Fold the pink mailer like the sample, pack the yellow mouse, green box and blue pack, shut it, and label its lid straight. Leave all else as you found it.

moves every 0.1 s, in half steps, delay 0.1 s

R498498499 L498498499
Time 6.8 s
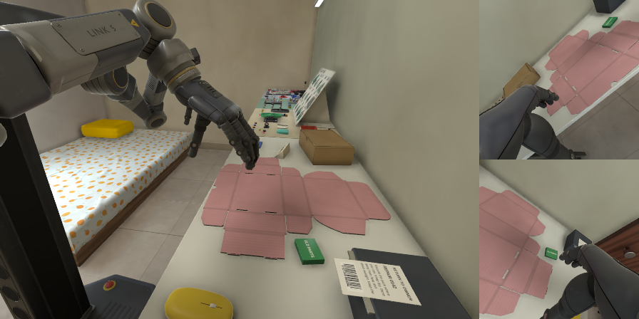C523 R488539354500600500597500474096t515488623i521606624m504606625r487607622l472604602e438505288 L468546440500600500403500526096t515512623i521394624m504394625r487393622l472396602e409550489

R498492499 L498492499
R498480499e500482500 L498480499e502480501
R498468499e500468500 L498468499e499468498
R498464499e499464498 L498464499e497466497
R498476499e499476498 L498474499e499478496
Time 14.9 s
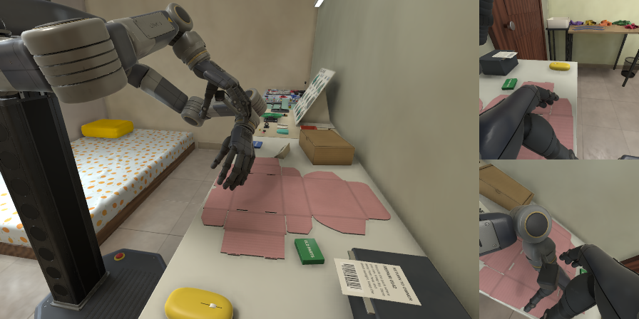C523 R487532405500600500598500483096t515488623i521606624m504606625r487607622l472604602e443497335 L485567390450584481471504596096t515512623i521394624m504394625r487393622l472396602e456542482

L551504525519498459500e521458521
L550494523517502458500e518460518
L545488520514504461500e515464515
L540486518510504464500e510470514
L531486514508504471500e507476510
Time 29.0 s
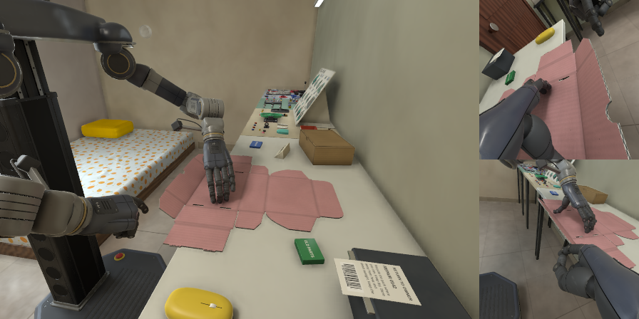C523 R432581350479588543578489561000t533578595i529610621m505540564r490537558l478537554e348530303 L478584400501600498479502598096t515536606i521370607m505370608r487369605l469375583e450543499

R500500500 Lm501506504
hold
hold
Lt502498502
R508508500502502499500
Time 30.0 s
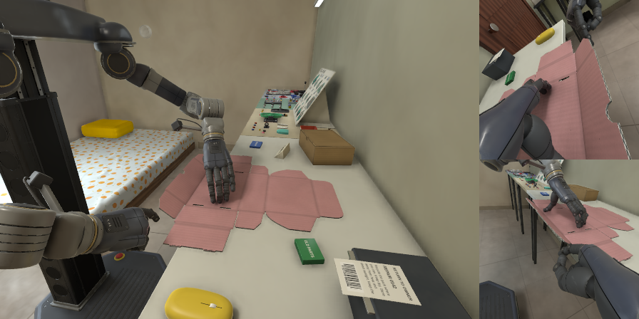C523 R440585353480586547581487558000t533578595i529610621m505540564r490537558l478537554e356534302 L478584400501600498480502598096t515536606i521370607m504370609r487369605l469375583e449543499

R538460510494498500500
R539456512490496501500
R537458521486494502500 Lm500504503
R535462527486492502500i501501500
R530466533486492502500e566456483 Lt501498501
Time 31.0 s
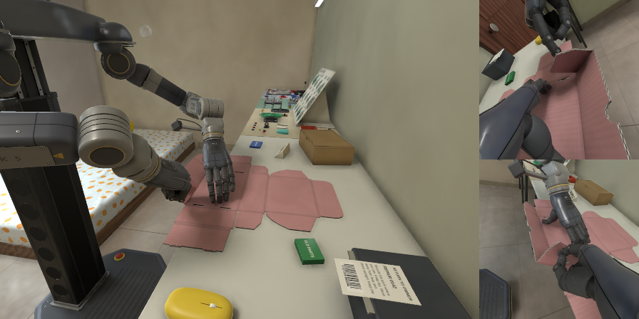C523 R455570368474594523573504569000t533578595i528610622m505540564r490537558l478537554e386515294 L478584400501600498480502598096t515536606i521370607m504370608r487369605l469375583e449543499

R491512542485492500500i501502499
R489518532487492499500i501502499
R486518523491494498500i501501499
R487516514491496498500e518490503 Lt501500501
R490512509494496500500i500499500e515488502
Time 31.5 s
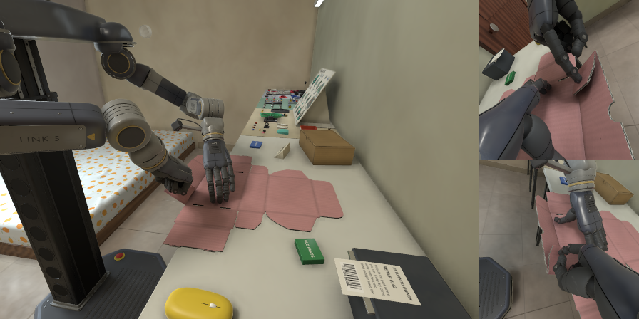C523 R452574375473596510568511572000t533578595i529612620m505540564r490537558l478537554e395512295 L478584400501600498480502598096t515536606i521370607m504370609r487369605l469375583e449543499

R493510506 Lm501503502
R501496496498498501500i500499501
R514474483
R523462471 Lt502500500
R522464462i500498500 Lm500502502
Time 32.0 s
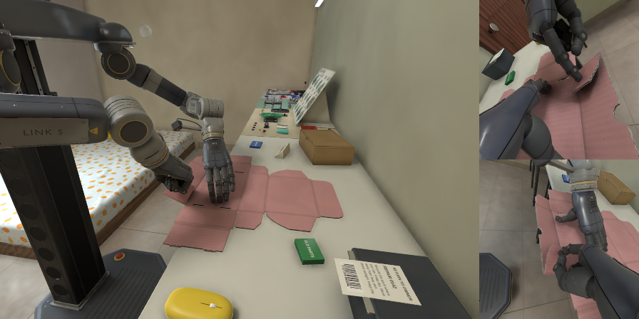C523 R453572373473596508567513573000t533578595i529611621m505540564r490537558l478537554e396510295 L478584400501600498480502598096t515537606i521370607m504370608r487369605l469375583e450543499

R518472453i500499500
R509478445e475490493
R507472444502506501500e469492492 L495512504502500493500
R511456445509518502500e462492492 L495512504500500479500
R521454450512526505500e471492494 L495510504499500469500
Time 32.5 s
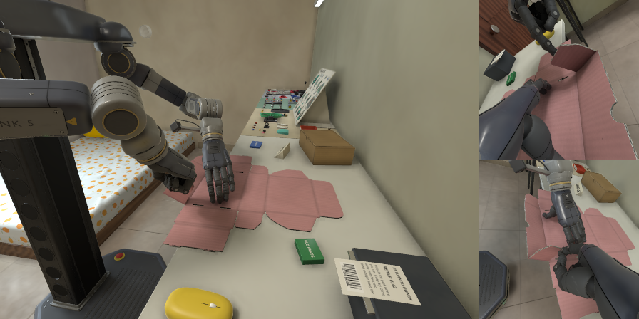C523 R458562358473595513571511569000t533578595i529610621m505540564r490537558l478537554e388507293 L478584400508600498480504598096t515537605i521370607m504370609r487369605l469375583e448544500

R534464453514528506500e487498498 L493510506496500464500
R549482459514528504500e507506502 L495510506494500464500
R558500464514528504500e516516504 L497512505494500464500t502499501m501501501
R566510471514528504500e531520508 L497512505493500462500
R571514471512528505500e534522509 L497512505491500463500m501501500
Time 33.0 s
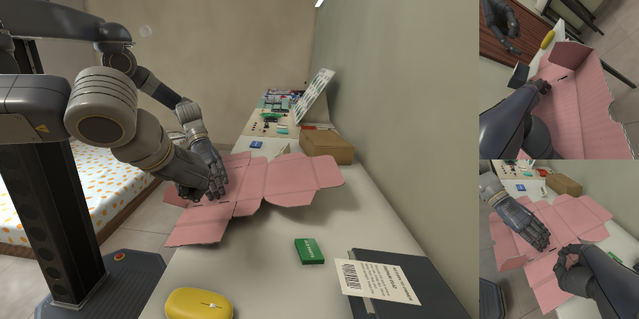C523 R471558347475591533587506549000t533578595i529610621m505540564r490537558l478537554e389509294 L478583400541591493483515597096t515537605i521370607m503370609r487369605l469375583e439552504

R571516473512528505500e536520510 L499512504494500473500
R571514473513528502500e539516512 L501512504496500487500t502499501m502501500
R555512480511520501500
R526506490504510501500
hold
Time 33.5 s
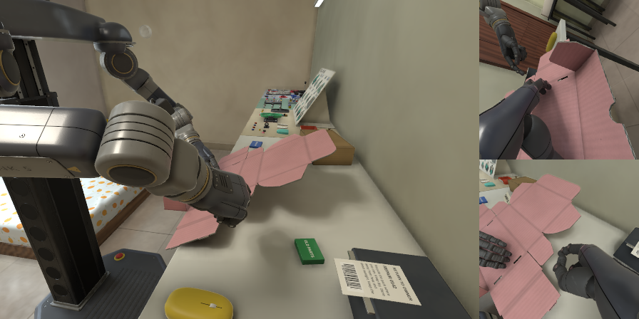C523 R487562342479586546595505532000t533578595i529610621m505540564r490537558l478537554e397514296 L478583400552585490486520597096t514537605i521370607m503370608r487369605l469375583e432556505

hold
hold
Lm502501502
hold
hold
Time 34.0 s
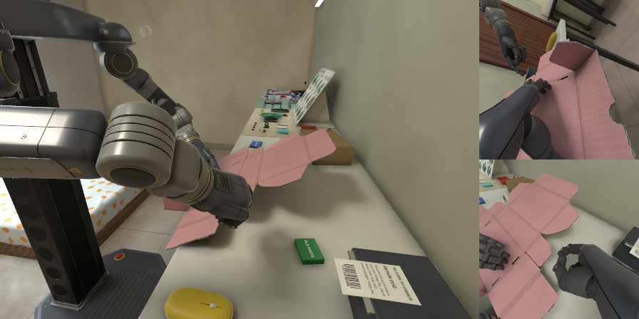C523 R487561342480586546595505531000t533578595i529610621m505540564r490537558l478537554e396514296 L478583400552585490486520597096t514537605i521370607m504370608r487369605l469375583e432556505

R499498504 Lt503499501
hold
Lm502501501
Lt504499501
R500506500
R501538502
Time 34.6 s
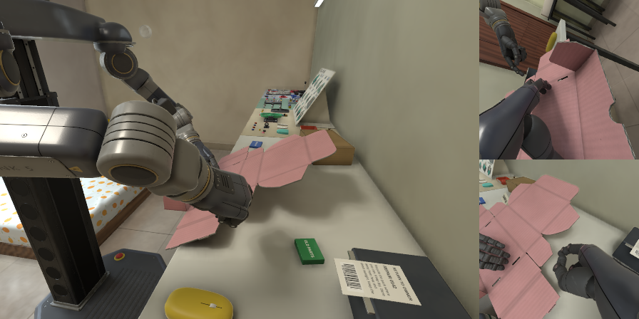C523 R487561342480586546595505532000t533578595i529610621m505540564r490537558l478537554e397513296 L478583400552585490486520597096t514537605i521370607m504370608r487369605l469375583e432556505

R500566506
R500550529
R499514548e507500502
R491484540495498497500
R483468521492496494500 Lt504498501
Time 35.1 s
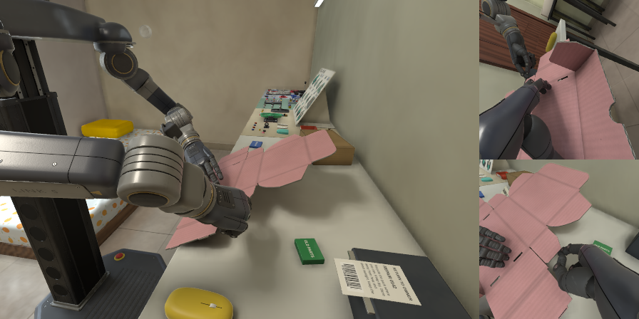C523 R486570349480587545595505532000t533578595i528610621m505540564r490537558l478537554e397517297 L478583400552585490486520597096t515537605i521370607m504369608r487369605l469375583e432556505

R480464516491492490500
R479466521488488489500
R483470528486488487500 Lt502498501
R486474531486488487500e501464496 Lt501498501
R489478532486488487500e506468498
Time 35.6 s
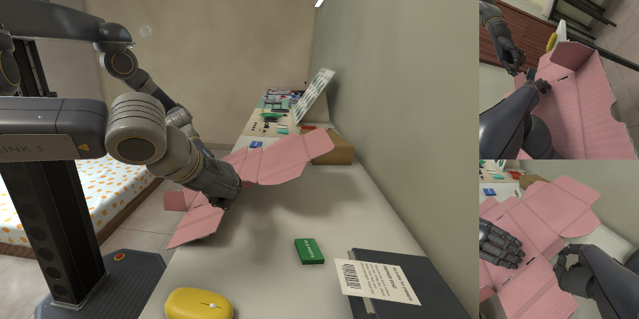C523 R482562354486593533592499540000t533578595i528610621m505540564r490537558l478537554e394510295 L478583400552585490486520597096t516537605i521370607m504369608r487369605l469375583e432557505

R491482534486490487500i501500500
R498488536488490487500i502500500 Lm501502502
R503494539488490487500
R507502540488490487500 Lt501499501
R513508538490490486500
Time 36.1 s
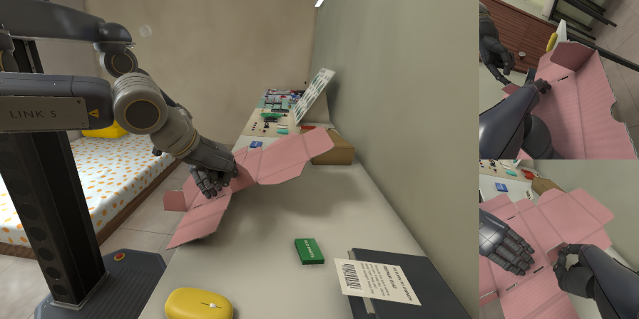C523 R482559363495598521587494548000t533578595i529609621m505540564r490537558l478537554e398505296 L478583400552585490486521597096t516537605i521370607m504369608r487369605l469375583e432557505

R518514532490490486500e527490509
R519520530490492486500e528494511 Lt500498501m500502501
R517522524490492486500e526502511
R516524520492494488500i500501500e522510510
R516526512493494490500e517512508
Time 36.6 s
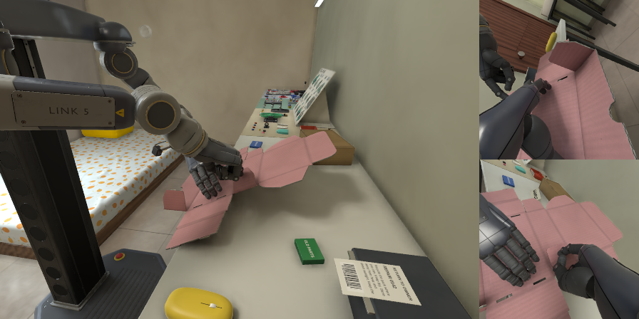C523 R487565370506599512582488556000t533578595i530610621m505540564r490537558l478537554e405505298 L477584400552585491485520597096t515537605i521370607m504369608r487369605l469375583e432556505

R514524506493494490500e512506505 L506508505500500500500
R509518504494496493500i499500500e507504502
R505510503497500497500i499500500
R496496499505502503500
R487480498510504507500 Lm501501501
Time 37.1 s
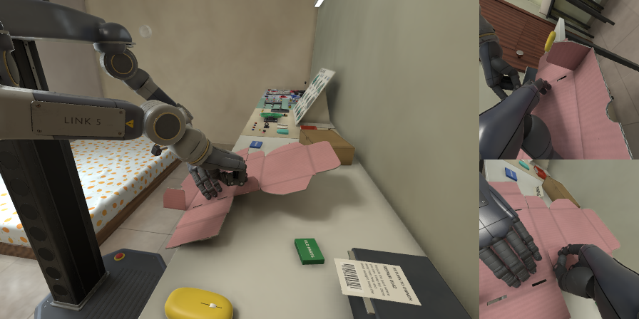C523 R489568371510599510580486558000t533578595i529610621m505540564r490537558l478537554e407506299 L477584400552585492485518597096t514537605i521370607m504370609r487369605l469375583e433557504

R484474494513508511500
R481474493516508512500
R477474478523508514500 L505510503
R474478460530508516500 Lt502498501
R478492446534508515500
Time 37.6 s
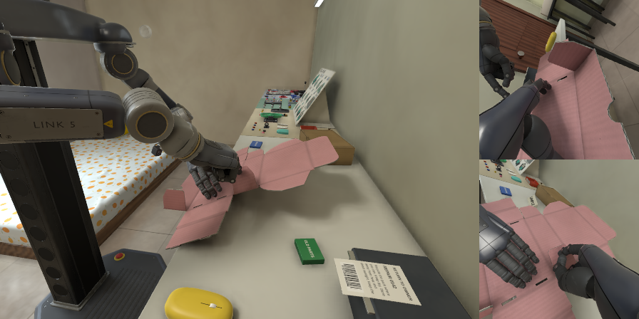C523 R483561366500596528586485549000t533578595i529610621m505540564r490537558l478537554e396511295 L477584400552585491485519597096t514537605i521370607m504370609r487369605l469375583e432557505

R491508440534506515500e456562500 Lm500500501
R516528456534504515500
R538544474534502515500 Lm500500501
R549554488534500515500 Lm500501500
R545550497533500513500
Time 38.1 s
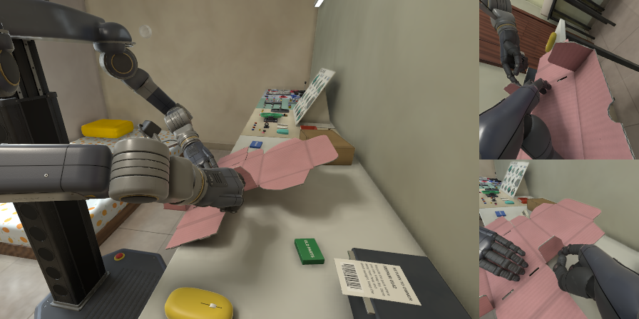C523 R488569357489581558590483541000t533578595i529610621m505540564r490537558l478537554e396530300 L477584400552585491486520597096t515537605i521370607m504370608r487369605l469375583e432556505

R531540527531502514500
R519528551526502511500e532532530 L506508505501498502500m500500501
R510514543514500506500 L507510504502498516500t502498502
R506504519 L507510504504500530500
L507510504506500536500
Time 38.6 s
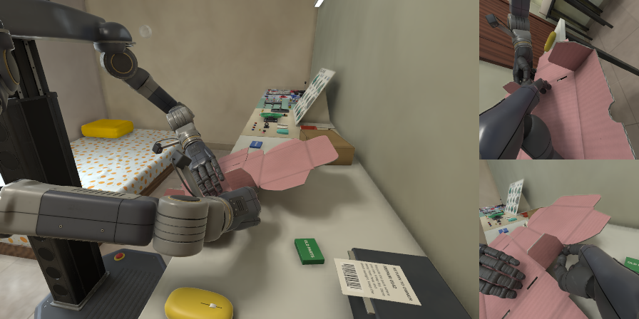C523 R493575364483567572591483537000t533578595i527610622m505540564r490537558l478537554e403537307 L477584400543590492484516597096t515537605i521370607m504369607r487369605l469375583e437553505

R497498505 L507510504507498538500
R493500504i503501499 L507510502509498539500
R490502503 L507512502511498538500m500503504
R488504503 L505514503514498540500e545464477
R487504506 L505514503515498539500t499501500m499505505
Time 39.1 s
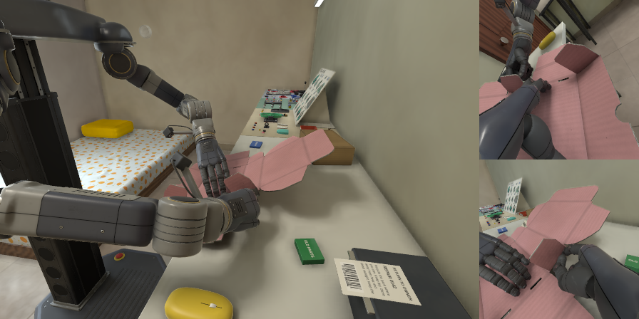C523 R492576365484567572592484536000t533578595i525612620m505540564r490537558l478537554e402538307 L477583400512599494481508598096t517536606i521370607m505367605r488369604l469375583e447544503

R483504507 L506514498516498527500m499506506
R479504506i505498501 L503516497m498506506
R473498508i506497501 L502516499512498507500t499500500m497506506
R475496507i506496502
R499508502i506494502 Lm497505505
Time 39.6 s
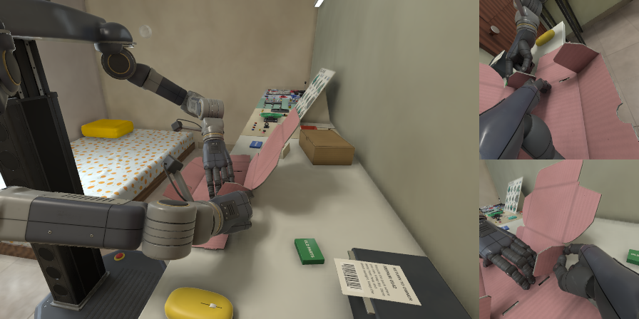C523 R488577365484567572592483536000t533578595i527613620m505540564r490537558l478537554e397540306 L478584399501600497480503598096t516537606i521370607m506369608r487369604l469375583e450542500

R524520491i506494502 Lm496505504
R527520471i505494502 L501512504509498504500
R516516454e521494507 Lm496506504
R506506463i502496501e510492499
R500502485i499500500
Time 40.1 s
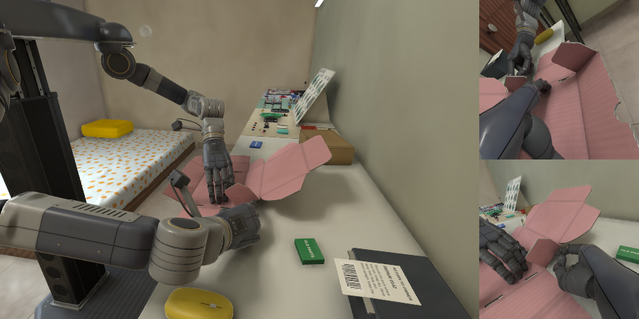C523 R493581358484567572591483537000t533578595i533606622m505540564r490537558l478537554e403540308 L478584399501600499481501598096t515537606i521370607m505369608r487369604l469375583e451541499

R499502498i497503499 Lt499499501
Ri496504499
R499496496 L503508503t500499501m496507504
R491468482489496499500l500500501 L509480504504494505500
R481434470478492496500 L516444504502490508500
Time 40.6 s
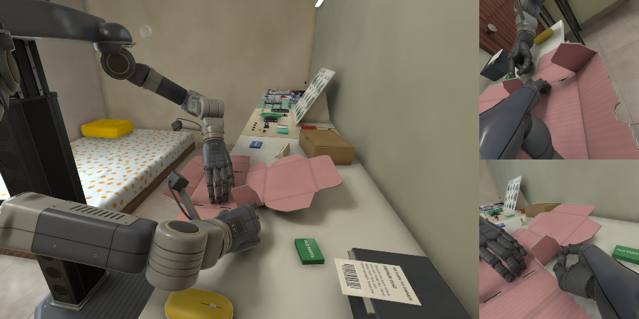C523 R492581357483568571591483538000t533578595i529610621m505540564r490537558l478537554e403540308 L478583399500600499480501598096t515536606i521370607m503370609r487369604l469375583e451541499

R463420479471490494500e473432456 L521412502498490509500m500501500e528456496
R448422494471490494500e464428456 L523398506495490510500t500500499m502496497e527452499
R440426507471490494500e462430463 L518394518493488510500m503495496e519458507
R435430514471488494500e464430469 L512402534493488510500e506466521
R435432519471488494500e466426474 L504426563493490510500m501498499e484482546
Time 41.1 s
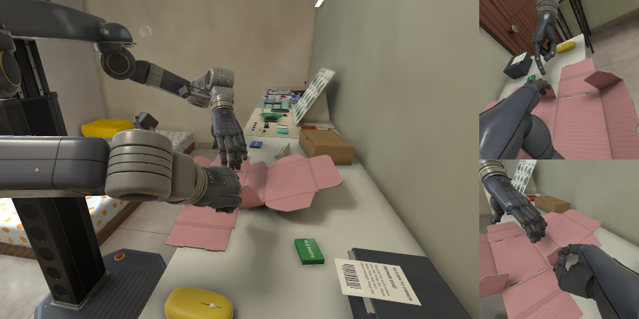C523 R479559353482587546586491551000t533578595i529610621m505540564r490537558l478537555e392519296 L484557402491599493469503595096t515536606i521370607m504370608r487369604l469375583e457530501

R435432521471490494500 L497450590491490511500e462502563
R433432521471490494500 L493464606491490511500e448512571
R437438520472490496500 L492472602492490509500e445512564
R462462513482494497500 L495484562
R487488504 L497496520
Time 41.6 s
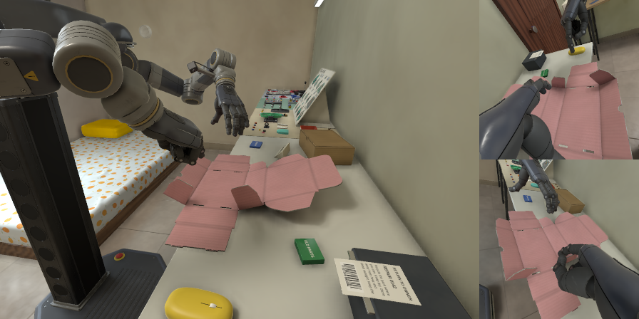C523 R464544358484596521581500559000t533578595i529610621m505540564r490537558l478537555e384500292 L482547425484598485461508592096t515536606i521370607m504370608r487369604l469375583e445532517

R499500498
hold
hold
hold
R497496503 L497500505
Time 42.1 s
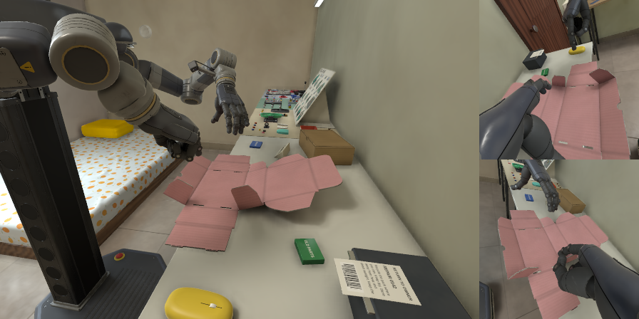C523 R464544357484596522581500559000t533578595i529610621m505540564r490537558l478537555e384500292 L483547425484598486461507592096t515536606i521370607m504370608r487369604l469375583e445532517

R497496503
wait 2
L498498501
Lt516490508i501498499m500498500
Lt548461510i503493496m500494501r499497499
Lt565427498i504492495m500484498r498496499l497501501
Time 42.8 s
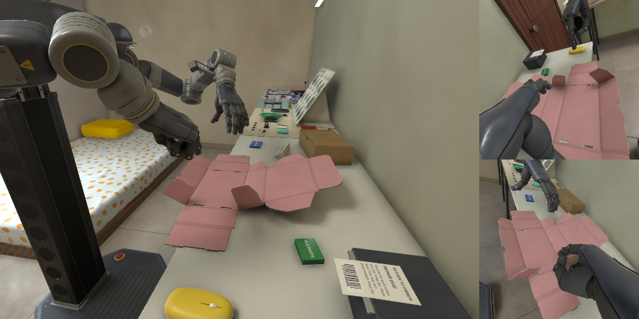C523 R464544357484596522581500559000t533578595i529610621m505540564r490537558l478537555e384500292 L483547426484598486461507592096t524531610i522369606m504368608r487369604l469375583e445532517

Lt550402475i504490492m500480493r496490496l494501502
Lt504400460i503495495m501488496r496491496l492502501
Lt474429467i502496496
Lt476467486m500499500r499497498l497501500
Lt486492500i501503504m500508507r499500500
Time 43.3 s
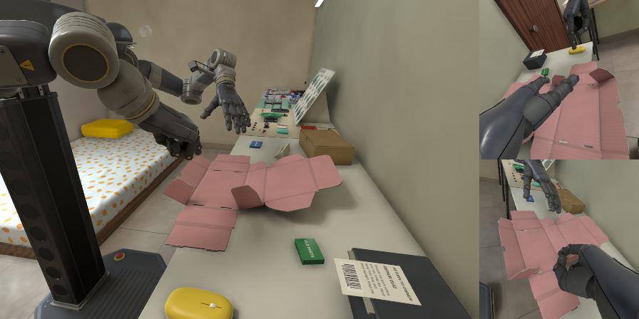C523 R464544357484596522581500559000t533578595i529610621m505540564r490537558l478537555e384500292 L483547426484598486461507592035t568403576i527358598m505349604r483357599l461377585e445532517

Lt493507511i501513513m500549523r501521515l500508508
Lt486514516i502521517m501598504r505576518l506546520
Lt477518515i502523517m501598456r507602480l515580498
Lt477514508i501516510m500559439r506578444l516573464
Lr503531444l517535451
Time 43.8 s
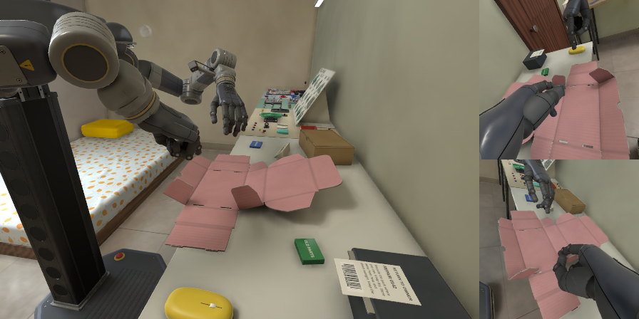C523 R464544357484596522581500559000t533578595i529610621m505540564r490537558l478537555e384500292 L483547426484598486461507592000t543415593i529380617m505457591r489450602l464447597e445532517

Lt493503501i499508503l507506472
Lt499502501m500500496l500500492
R500500506498498501500 L495502506499498502500i500504502r500500498l500500497
R509506539493496496500 L481522528495496506500t500502500l500500498
R520514576485494492500 L465542554492494509500t500501500l500500498
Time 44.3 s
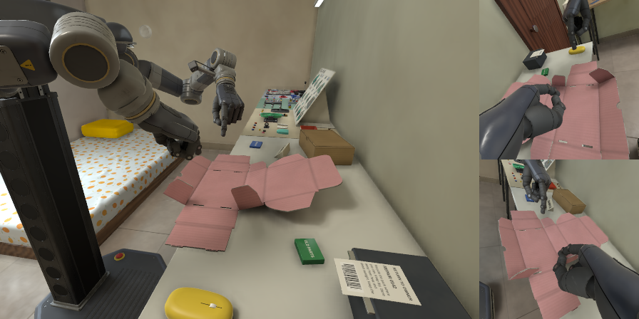C523 R464544358484596522581500559000t533578595i529610621m505540564r490537558l478537555e384499293 L482547426483597485460507592000t533421595i528390621m505460564r490463560l478463557e444532517

R523516595480492489500e586458523 L457550568490492509500l500500499
R524518597480492487500e590452532 L455552569491492511500
R525528588482492487500e594460544 L457552567491492511500
R530542577482492487500e593474550 L456552565491492511500
R534558561482492488500e588490554 L456550563493492510500
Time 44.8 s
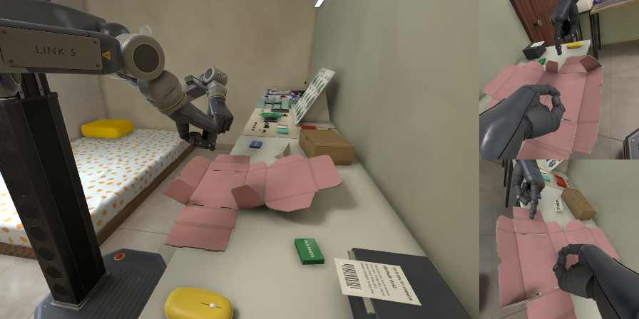C523 R472551382493600502576504565000t533578595i529610621m505540564r490537558l478537555e411488303 L471562444475594474452511587000t533422595i529390622m505460564r490463559l478463555e415550524

R533570549482492488500 L456550563493492510500
R528580538485492490500 L456550565491492511500e407528487
R520582527487494491500 L456552565491492511500e412522484
R510576514 L456552565493492510500e421518479
R502564501 L459550560493492510500e433514478
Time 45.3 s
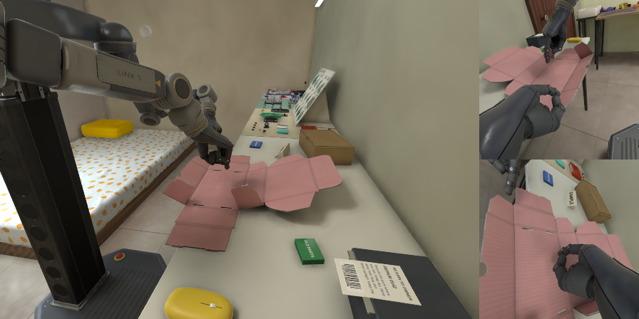C523 R480569392501599488572507569000t533578595i529610621m505540564r490537558l478537555e426492313 L460574459470589465445514582000t533422595i529390622m505460564r490463559l478463555e394557521

R499548496 L480550531e465512481
R497534497 L501548498e498512486
R498518501 L510532470e513512488
L513512457e517510493
L519484465502500499500e529500506
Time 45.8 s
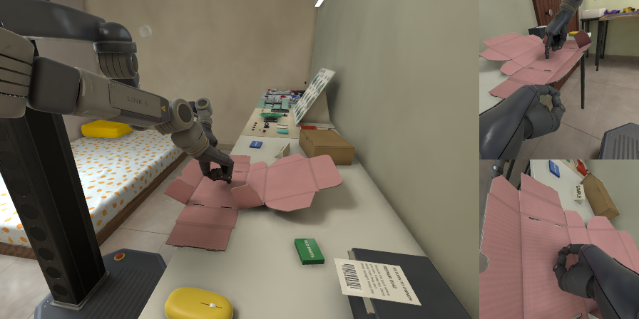C523 R480579393503599490572505569000t533578595i528611621m505540564r490537558l478537555e428499314 L456587463467586461442514580000t533422595i529390622m505460564r490463559l478463555e387562516

Ri501499500 L525462478504502501500
L527452480508504498500
R497512497i501499501 L526450474512506497500
R497512497i501499501 L522454469514506498500i500498499
L519460463514506498500
